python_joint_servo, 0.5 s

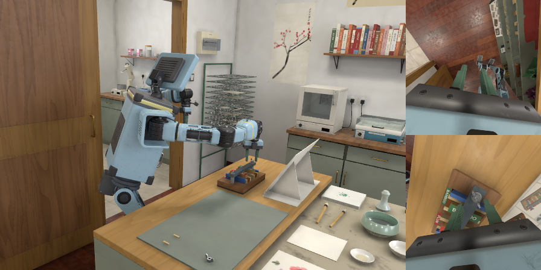R joints 104 21 -83 60 84 -92 -38, 620 -177 121, -1 1 -100, 97 -24 -1, 46. L joints 123 71 -84 131 105 -101 62, 341 305 241, 0 0 -100, 1 -100 0, 30. Torso joints 463. Base. Camera -266 -1772 742, 32 91 -26, 94 -32 4
right.servo_j([1.811, 0.372, -1.449, 1.052, 1.459, -1.602, -0.656])
right.gripper.move(0.046)
left.servo_j([2.139, 1.244, -1.475, 2.294, 1.837, -1.757, 1.086])
left.gripper.move(0.030)
torso.move(0.463)
base.move(0.000, 0.000, 0.000)

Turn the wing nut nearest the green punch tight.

right.servo_j([1.818, 0.308, -1.452, 0.948, 1.453, -1.603, -0.736])
left.servo_j([2.138, 1.246, -1.475, 2.292, 1.836, -1.756, 1.082])
